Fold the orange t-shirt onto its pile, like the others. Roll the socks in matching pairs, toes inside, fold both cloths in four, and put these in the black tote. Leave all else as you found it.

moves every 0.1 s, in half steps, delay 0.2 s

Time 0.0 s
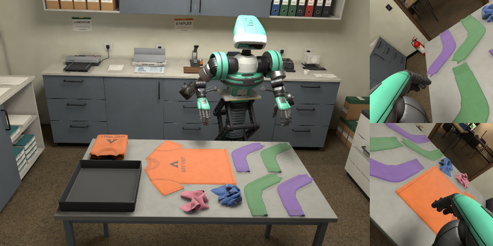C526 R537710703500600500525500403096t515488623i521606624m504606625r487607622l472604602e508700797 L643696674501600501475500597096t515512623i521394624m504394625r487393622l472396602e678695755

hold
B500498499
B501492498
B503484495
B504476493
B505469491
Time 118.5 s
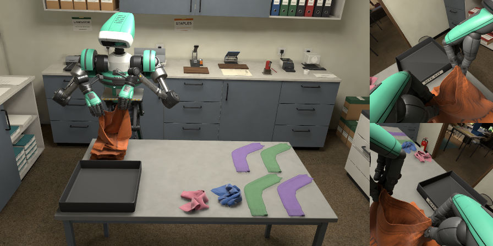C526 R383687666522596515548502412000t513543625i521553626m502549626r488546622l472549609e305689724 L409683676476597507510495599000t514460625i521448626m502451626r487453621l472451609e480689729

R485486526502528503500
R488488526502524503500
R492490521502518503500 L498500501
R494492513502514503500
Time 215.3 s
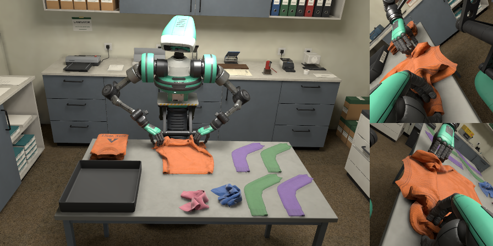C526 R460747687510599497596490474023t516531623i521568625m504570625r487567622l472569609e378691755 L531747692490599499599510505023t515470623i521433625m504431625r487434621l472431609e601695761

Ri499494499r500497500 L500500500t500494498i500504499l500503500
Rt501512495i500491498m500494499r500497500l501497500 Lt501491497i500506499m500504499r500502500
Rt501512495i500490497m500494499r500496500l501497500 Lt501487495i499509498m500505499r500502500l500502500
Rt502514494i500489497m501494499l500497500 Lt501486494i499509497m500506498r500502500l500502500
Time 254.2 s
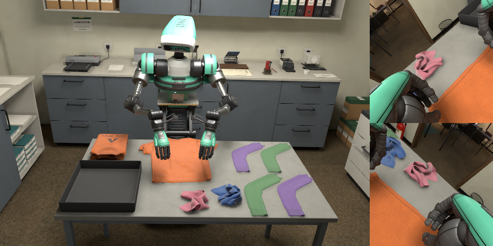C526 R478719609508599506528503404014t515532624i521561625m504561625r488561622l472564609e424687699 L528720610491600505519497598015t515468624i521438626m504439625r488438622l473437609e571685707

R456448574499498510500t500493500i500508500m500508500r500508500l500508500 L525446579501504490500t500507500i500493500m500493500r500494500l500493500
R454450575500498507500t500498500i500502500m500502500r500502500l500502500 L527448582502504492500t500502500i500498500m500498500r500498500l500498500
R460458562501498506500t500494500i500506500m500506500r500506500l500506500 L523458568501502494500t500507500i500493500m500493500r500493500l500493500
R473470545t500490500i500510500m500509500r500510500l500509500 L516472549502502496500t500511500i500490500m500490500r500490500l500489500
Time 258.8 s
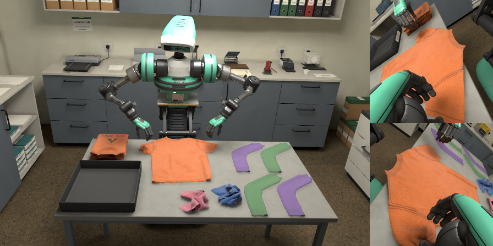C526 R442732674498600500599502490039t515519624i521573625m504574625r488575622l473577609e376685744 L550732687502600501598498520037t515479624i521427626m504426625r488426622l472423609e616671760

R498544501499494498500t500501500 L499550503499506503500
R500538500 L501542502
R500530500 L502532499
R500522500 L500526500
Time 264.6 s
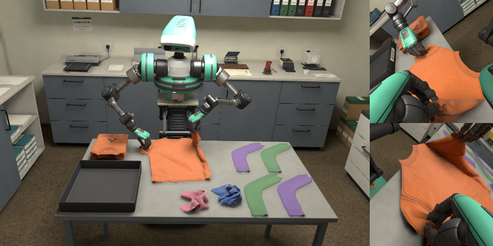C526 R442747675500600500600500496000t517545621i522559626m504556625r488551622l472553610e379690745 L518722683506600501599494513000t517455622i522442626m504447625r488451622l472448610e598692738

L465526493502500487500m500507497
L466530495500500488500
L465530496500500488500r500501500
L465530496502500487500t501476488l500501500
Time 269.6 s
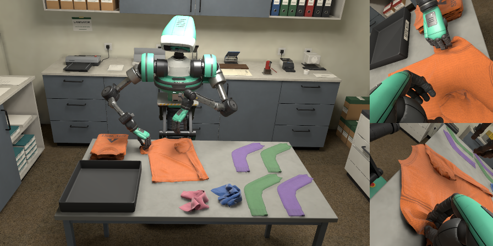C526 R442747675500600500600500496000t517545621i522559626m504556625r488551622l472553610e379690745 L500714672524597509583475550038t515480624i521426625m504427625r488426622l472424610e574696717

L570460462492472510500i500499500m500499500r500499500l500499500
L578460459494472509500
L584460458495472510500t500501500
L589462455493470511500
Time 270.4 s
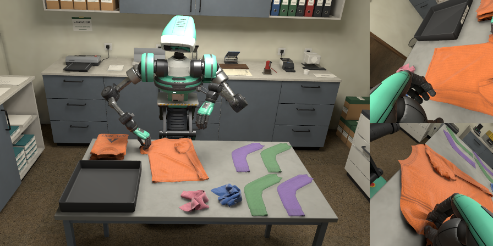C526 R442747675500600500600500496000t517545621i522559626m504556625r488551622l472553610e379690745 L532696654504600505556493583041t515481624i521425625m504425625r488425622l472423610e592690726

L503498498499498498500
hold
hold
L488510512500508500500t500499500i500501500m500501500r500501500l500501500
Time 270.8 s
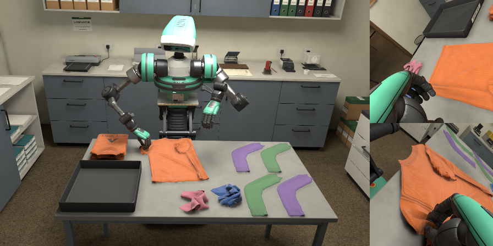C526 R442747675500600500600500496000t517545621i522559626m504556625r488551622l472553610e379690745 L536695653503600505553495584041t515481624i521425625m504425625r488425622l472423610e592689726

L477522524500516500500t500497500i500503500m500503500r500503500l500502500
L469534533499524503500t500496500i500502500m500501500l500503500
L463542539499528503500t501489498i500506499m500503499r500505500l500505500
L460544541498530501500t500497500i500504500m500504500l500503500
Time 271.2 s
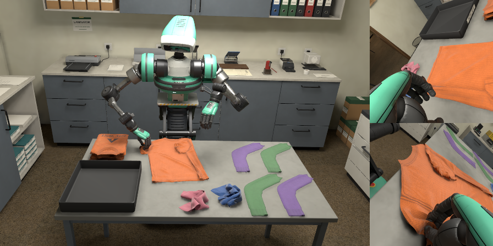C526 R442747675500600500600500496000t517545621i522559626m504556625r488551622l472553610e379690745 L533697655503600504558495581039t515480624i521426625m504426625r488426622l472424610e592691728

L461544540498532501500t500496500i500503500m500502500r500505500l500505500
L462544537499532503500t501489497i500506498m500504499
L464544534499532503500t500498500i500503500m500504500r500505500l500504500
L466544533499532503500t499499501i500503501m500504500l500504500
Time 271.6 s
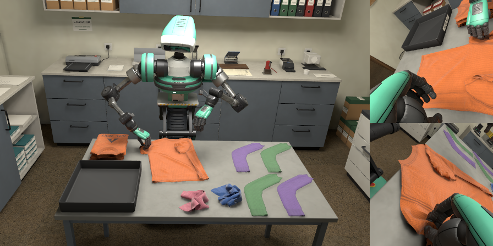C526 R442747675500600500600500496000t517545621i522559626m504556625r488551622l472553610e379690745 L524708664503600502576496564028t515473624i521432625m504430625r488432622l472430610e593695734

L468544532499532503500m500504501r500505500l501506500
L468542529499530503500t500499501i500504500m500504500
L471542525498530501500t500497500i500506500m500505500r500505500l500505500
L471542522498532501500t500496500i500506500m500505500
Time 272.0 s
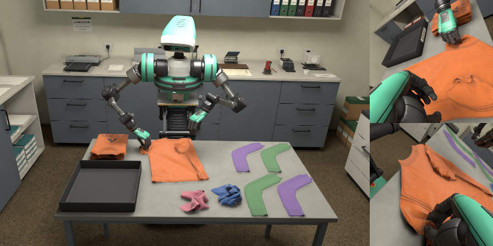C526 R442747675500600500600500496000t517545621i522559626m504556625r488551622l472553610e379690745 L518716671502600501588498547021t515470624i521435626m504434625r488436622l472434610e592697737

L473542521499532503500t500496500i500505500m500505500r500505500l500504500
L477542519499528503500t500496500i500504500m500505500r500503500
L477542516498524501500t500497500i500501500m500501500
L478542514500516500500t501492498i500505498m500502499
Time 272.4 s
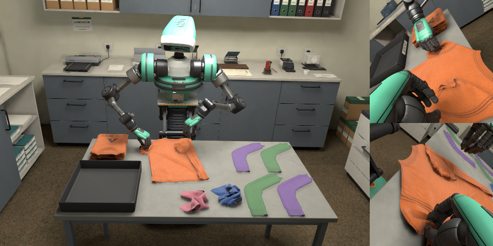C526 R442747675500600500600500496000t517545621i522559626m504556625r488551622l472553610e379690745 L512726676501600500597499525010t515466624i521442626m504440625r488442622l472440610e590699738

L480544513t500499500i500501500m500501500
L483544510t500497499i500503500
L483540510t500493497i500504498m500502499
L483534506t499501501i500499500m500501500
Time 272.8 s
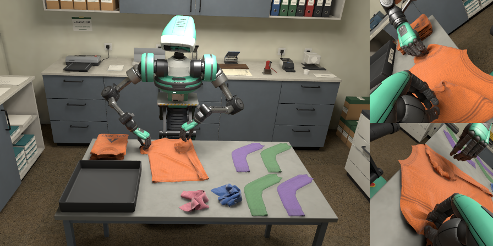C526 R442747675500600500600500496000t517545621i522559626m504556625r488551622l472553610e379690745 L507736679500600500599500513002t516461624i521445625m504443625r488444622l473441610e587703739

L483528503
L483520499t500504502
L482514497
L482510497
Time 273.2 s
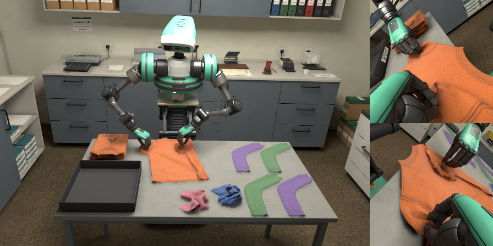C526 R442747675500600500600500496000t517545621i522559626m504556625r488551622l472553610e379690745 L503743681500600500599500513002t515462624i521445625m504444625r488444622l473441610e584705740

L479506496
L476502496
L474500495
L471500494
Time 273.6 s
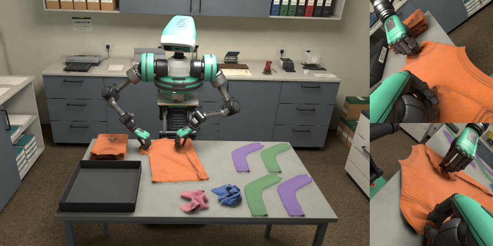C526 R442747675500600500600500496000t517545621i522559626m504556625r488551622l472553610e379690745 L499745680500600500599500513003t515462625i521444625m504444625r488444622l473441610e581706738

L469500495
L466500495
L466500495
L465500496
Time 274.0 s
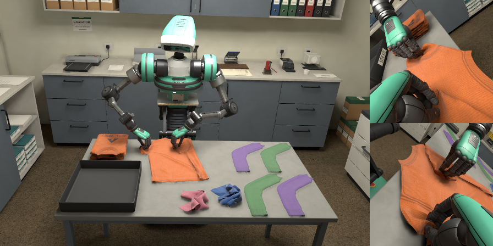C526 R442747675500600500600500496000t517545621i522559626m504556625r488551622l472553610e379690745 L492746679500600500599500513003t515462625i521444625m504444625r488444622l473441610e576707735

L465500496
L466500495
L468500494
L471500494
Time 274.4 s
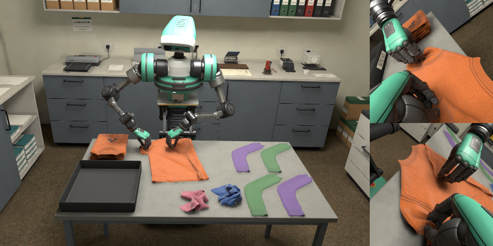C526 R442747675500600500600500496000t517545621i522559626m504556625r488551622l472553610e379690745 L486746678500600500599500513003t515462625i521444625m504444625r488444622l473441610e571708733

L474500495
L476498496
L481498495
L485490498
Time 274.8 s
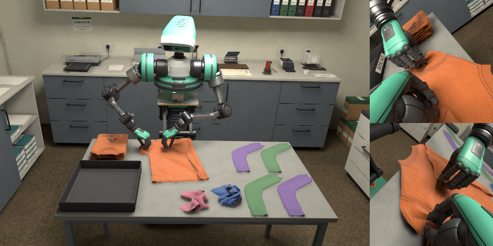C526 R442747675500600500600500496000t517545621i522559626m504556625r488551622l472553610e379690745 L479746677500600500599500513003t515462625i521444625m504444625r488444622l473441610e565709730

L487482498
L490466499
L492454498
L493456497
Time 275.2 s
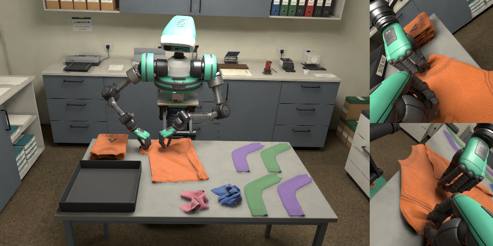C526 R442747675500600500600500496000t517545621i522559626m504556625r488551622l472553610e379690745 L475743676500600500599500513003t515462625i521444625m504444625r488444622l473441610e563708728

L497470499
L500484500
hold
hold
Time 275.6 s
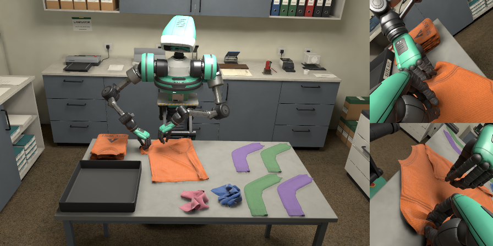C526 R442747675500600500600500496000t517545621i522559626m504556625r488551622l472553610e379690745 L474735676500600500599500513003t515462625i521444625m504444625r488444622l473441610e562707726

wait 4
L499500498
hold
hold
hold
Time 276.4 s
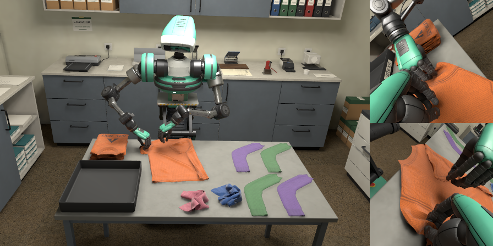C526 R442747675500600500600500496000t517545621i522559626m504556625r488551622l472553610e379690745 L474735676500600500599500513003t515462625i521444625m504444625r488444622l473441610e562707726

L515490493500492500500t500501500i500499500m500499500r500499500l500499500e504502507
L531480486500484500500t500502500i500497500m500497500r500498500l500498500
L547470478502478499500t500503500r500497500l500498500
L556462473502472499500
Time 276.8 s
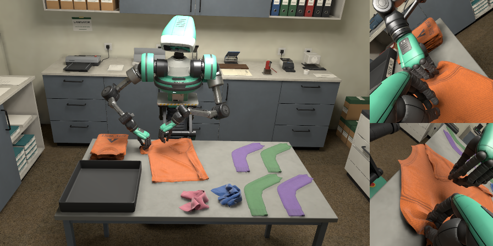C526 R442747675500600500600500496000t517545621i522559626m504556625r488551622l472553610e379690745 L476734675500600500598500517004t515463625i521444625m504444625r488443622l473441610e563707726

L560458468502468499500t500503500i500497500m500497500r500497500l500497500
L560458468501470497500
L560458468501470497500t500503500i500496500m500496500r500497500l500496500
L561458470501470497500i500498500m500498500l500498500
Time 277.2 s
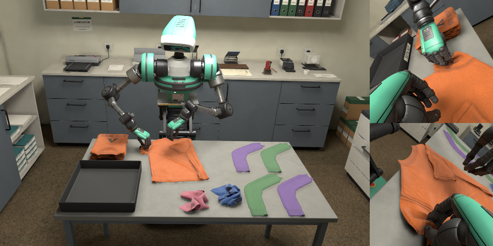C526 R442747675500600500600500496000t517545621i522559626m504556625r488551622l472553610e379690745 L490725668501600501592499540012t515466625i521440625m504440625r488439622l473437610e570705727

L561458470502468499500t500504500i500497500m500497500r500497500l500497500
L563460469502468499500t500502500
L560460468502470499500t500504500i500496500m500496500r500496500l500496500
L561460470501470497500t500502500i500498500m500498500r500498500l500498500
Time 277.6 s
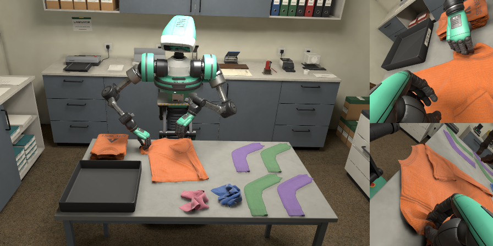C526 R442747675500600500600500496000t517545621i522559626m504556625r488551622l472553610e379690745 L501717662501600502581498558018t515470625i521437625m504437625r488436622l473434610e574703727

L561458470501470497500t500504500i500496500m500496500r500496500l500496500
L560458468501470497500t500502500i500498500m500498500r500498500l500498500
L560458468502470499500t500504500i500496500m500496500r500496500l500496500
L561460470502468499500t500502500i500498500m500498500r500498500l500498500
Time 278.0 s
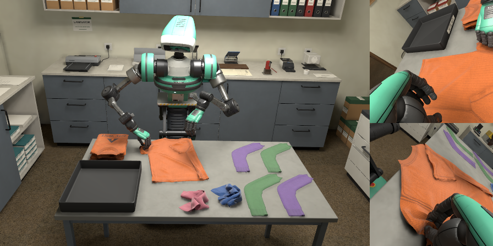C526 R442747675500600500600500496000t517545621i522559626m504556625r488551622l472553610e379690745 L515708655502600503566497575025t515473625i521433625m504433625r488433622l472431610e579700726

L561460470502468499500t500504500i500496500m500496500r500496500l500496500
L557460470501470497500t501502500i500498500m500498500r500498500l500498500
L546468476501476497500t501503500i500497500m500497500r500497500l500497500
L532478483502484499500
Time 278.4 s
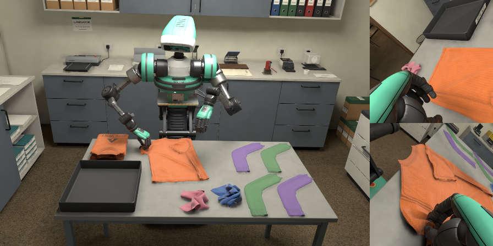C526 R442747675500600500600500496000t517545621i522559626m504556625r488551622l472553610e379690745 L528699648501600504547496588032t514476625i521429625m504429625r487429622l472427610e581696723

L516488492t500502500i500499500
L505496497499498498500
L500500500
hold
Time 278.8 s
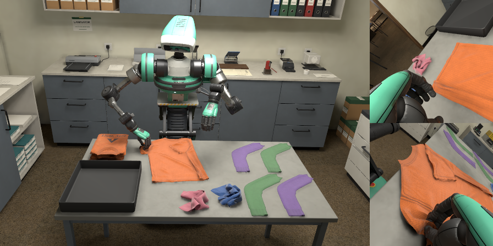C526 R442747675500600500600500496000t517545621i522559626m504556625r488551622l472553610e379690745 L533695645502600505538494592036t515479625i521427625m504427625r487427622l472425610e583693721

hold
R506494501
R514486503
R521476504
R525470503
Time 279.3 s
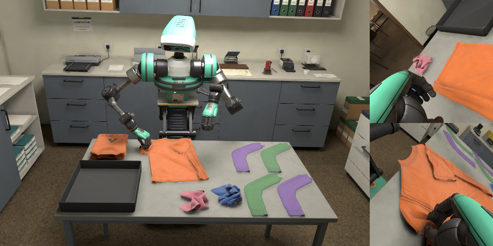C526 R442746675500600500600500496000t517545621i522559626m504556625r488551622l472553610e379690745 L533695645502600505538495592037t515479625i521427625m504427625r487427622l472425610e583693721

R530470503
R530472503
R531472505500498500500
R531472505
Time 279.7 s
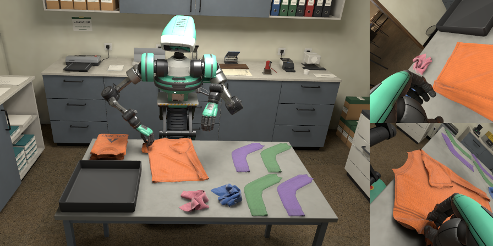C526 R448740675500600500600500496000t517545621i522559626m504556625r488551622l472553610e380691743 L533695645502600505538495592037t515479625i521427625m504427625r487427622l472425610e583693721

R531470505501494502500
R533468503501492502500
R535468504501490502500
R534468505499490503500
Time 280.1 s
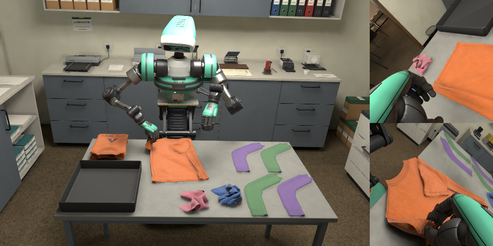C526 R454735676499600500600501498000t517545621i522559626m504556625r488551622l472553610e381691740 L533695645502600505538495592037t515479625i521427625m504427625r487427622l472425610e583693721

R534470505499490503500
R534472505499492503500t501521489
R535476507501492502500
R535480504501490502500
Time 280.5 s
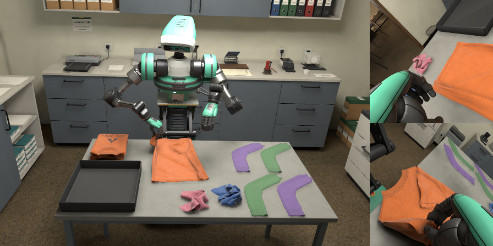C526 R461728677497600499600503505000t517545621i522559626m504556625r488551622l472553610e385693735 L533695645502600505538495592037t515479625i521427625m504427625r487427622l472425610e583693721

R535488504500492504500
R535496504499494506500
R536504506498496508500
R536512506498498513500
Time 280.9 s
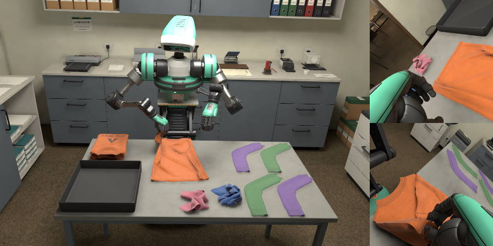C526 R469724678495600500599505512000t517545621i522559626m504556625r488551622l472553610e390695728 L533695645502600505538495592037t515479625i521427625m504427625r487427622l472425610e583693721

R536520506498500515500
R538524505497500514500
R538526505497500514500
R536528506498500513500
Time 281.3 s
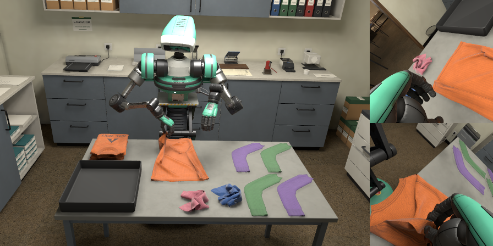C526 R477727679485599498598516513000t517545621i522559626m504556625r488551622l472553610e398697722 L533695645502600505538495592037t515479625i521427625m504427625r487427622l472425610e583693721

R536526506498500515500
R536524506498500515500
R536524506498500515500
R535524507497500514500
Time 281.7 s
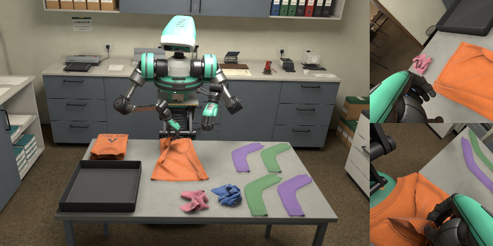C526 R485733680474596496596527513000t517545621i522559626m504556625r488551622l472553610e407699717 L533695645502600505538495592037t515479625i521427625m504427625r487427622l472425610e583693721

R535524507497500514500
R532524506498500515500
R526520505498500513500
R518514503498500508500
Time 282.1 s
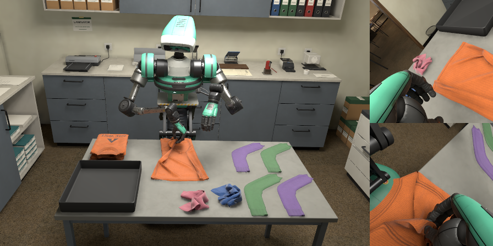C526 R492739681463593495592537512000t517545621i522559626m504556625r488551622l472553610e416701714 L533695645502600505538495592037t515479625i521427625m504427625r487427622l472425610e583693721

R510506501
hold
hold
hold
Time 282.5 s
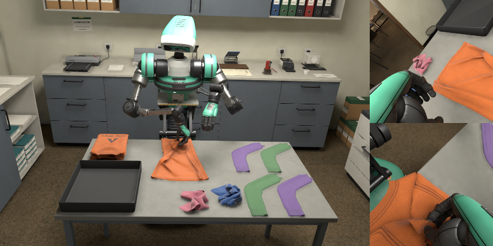C526 R495741681458590494590543512000t517545621i522559626m504556625r488551622l472553610e419701713 L533695645502600505538495592037t515479625i521427625m504427625r487427622l472425610e583693721

R501500502t500515494i498485495m500494498
Rt500512495i498486495m500495498
R503500501t499507497i499489496m501497498r500502500l500502500
R506498501t499498501i500495498m501501500r500506500l500505500
Rt498488502i500503499m500506500r500507499l500509500
R503498501t498489502i500501499m500504500r500507500l500505500
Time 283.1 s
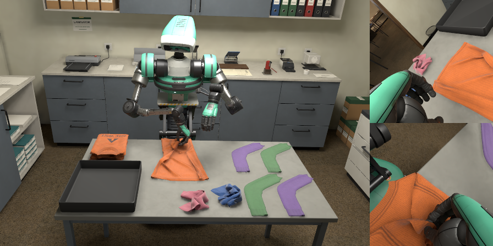C526 R495741681458591494590542512000t517544622i521559626m504556625r488552622l472554609e420701713 L533695645502600505538495592037t515479625i521427625m504427625r487427622l472425610e583693721

R502498499t499485502i500508500m500508500r500508500l500506500
R502496499t500494501i500503500m500503500r500505500l500504500
R500494500501500497500t500493500i500506500m500506500r500508500l501507500
R500488500500500493500t500497500l500507500
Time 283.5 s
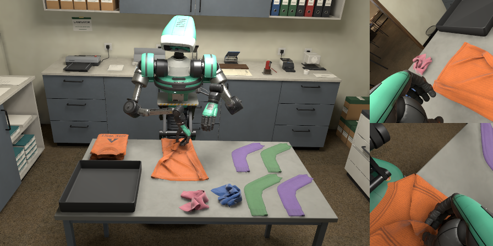C526 R496741681458591494590542512017t515530624i521563625m504563625r488562622l472562610e420701712 L533695645502600505538495592037t515479625i521427625m504427625r487427622l472425610e583693721

R497466499502500485500r500504500
R496448498504500479500t500501500i500500501m500500501r500499500l500501500
R492454495503500477500t500501500i500499500m500499500r500499500
R486470497503500477500t500504500i500498500m500498500r500497500l500497500
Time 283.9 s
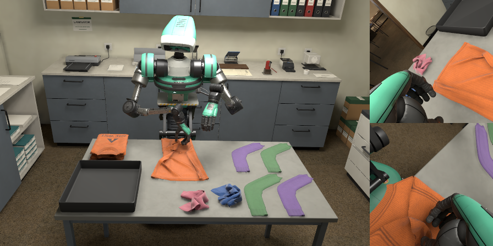C526 R496736681466594495593535512026t515526624i521567625m504567625r488568622l472569610e417701713 L533695645502600505538495592037t515479625i521427625m504427625r487427622l472425610e583693721

R465488493504500479500i500498500m500499500r500497500l500497500
R447502490505500481500t501509498i500495499m500498499r500494500l500494500
R430508489504500479500t500504500i500496500m500496500r500496500
R424510488504500479500t500503500i500495500m500495500r500495500l500494500
